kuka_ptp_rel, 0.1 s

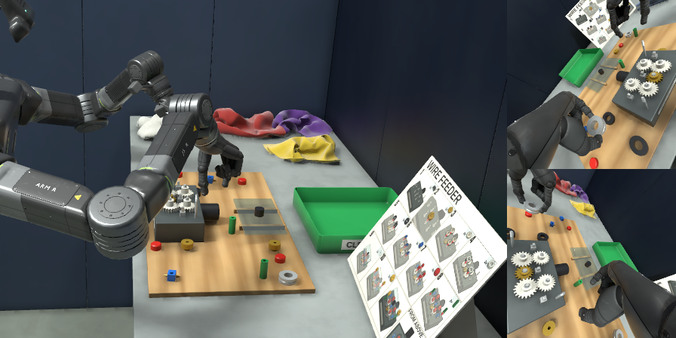R joints 92 33 -63 99 73 -80 22, 550 -69 153, 0 0 -100, 77 64 0, 32, tips 15 14 125, 15 79 126, 6 44 75, -10 40 66, -21 39 60. L joints 66 49 -31 118 66 -94 23, 495 213 132, 1 0 -100, -89 45 -1, 20, tips 15 -22 124, 16 -69 126, 7 -45 63, -10 -42 56, -22 -41 51. Torso joints 181. Base. Camera 340 -1445 762, 19 91 -38, 98 -18 8

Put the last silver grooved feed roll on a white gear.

R: PTP_REL {A1 0.64, A2 1.17, A3 -0.44, A4 -3.10, A5 1.17, A6 0.88, A7 -2.88}
L: PTP_REL {A1 2.31, A2 -3.16, A3 -1.61, A4 0.73, A5 -0.59, A6 -2.02, A7 2.69}
L: GRIP(5.2)
